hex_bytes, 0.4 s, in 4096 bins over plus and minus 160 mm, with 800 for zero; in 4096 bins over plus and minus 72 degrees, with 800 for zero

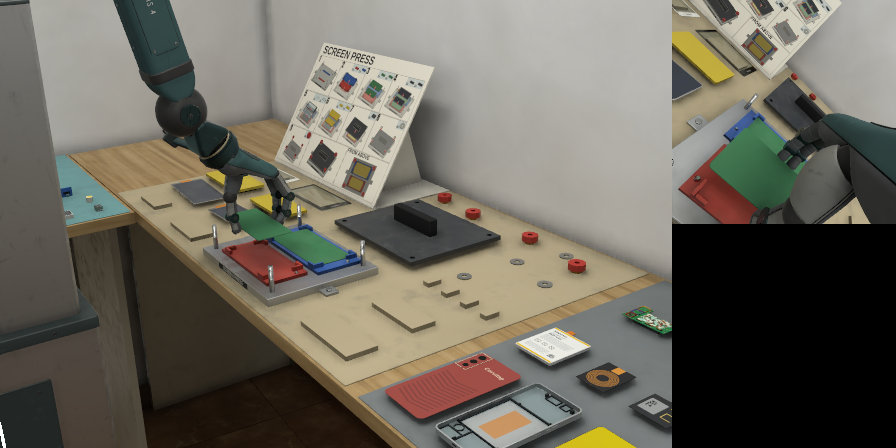R -146 481 1265, 2 100 1, 85 -2 53, 59, tips 15 9 124, 21 82 126, 4 83 126. Base. Camera 568, -1 36 93, 100 3 0

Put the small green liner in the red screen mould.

77C7F899B8027E68008BA800800800800800800800800800800800800
